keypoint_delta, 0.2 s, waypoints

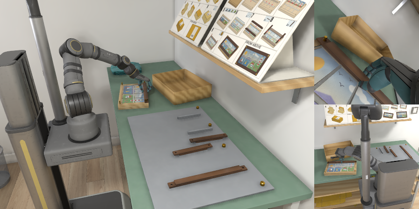R -90 588 1346, 4 100 1, 100 -5 8, 17, tips 12 25 104, 17 54 105, 3 54 105. Base. Camera 631, -1 45 89, 100 3 0

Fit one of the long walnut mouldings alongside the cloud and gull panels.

R500501500515499501487501499t500499500i500499500m500499500 B500500500
